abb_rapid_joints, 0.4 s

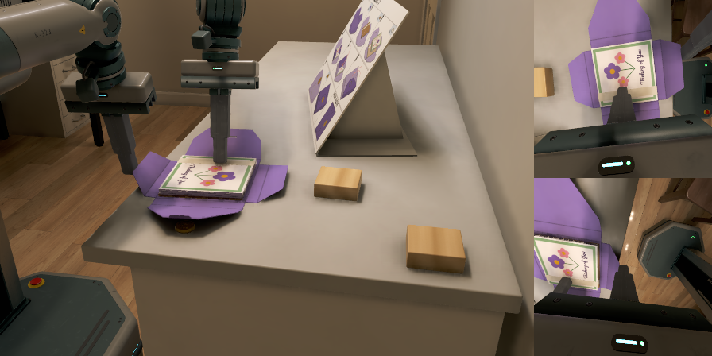R joints 87 52 -88 130 92 -77 -16, 463 -175 856, -1 24 -97, -100 -5 0, 0. L joints 116 1 -131 90 -51 40 157, 602 -99 850, 1 -26 -97, -100 -5 0, 0. Torso joints 603. Base. Camera 848 -934 1224, -17 88 -44, 98 18 -2
T_ROB_R: MoveAbsJ [87.3,52.2,-88.3,129.9,91.8,-77.2,-15.8], vmax, fine, tool0;
T_ROB_R: g_MoveTo 0.0;
T_ROB_L: MoveAbsJ [115.7,1.1,-131.0,90.1,-50.5,39.8,156.6], vmax, fine, tool0;
T_ROB_L: g_MoveTo 0.0;
Set_torso [603.4];
Set_base [0.0,0.0,0.0];

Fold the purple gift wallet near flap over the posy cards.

T_ROB_R: MoveAbsJ [88.0,50.8,-87.5,125.4,93.6,-78.2,-19.0], vmax, fine, tool0;
T_ROB_R: g_MoveTo 0.5;
T_ROB_L: MoveAbsJ [115.4,1.1,-131.1,90.0,-50.6,39.7,156.5], vmax, fine, tool0;
T_ROB_L: g_MoveTo 0.3;
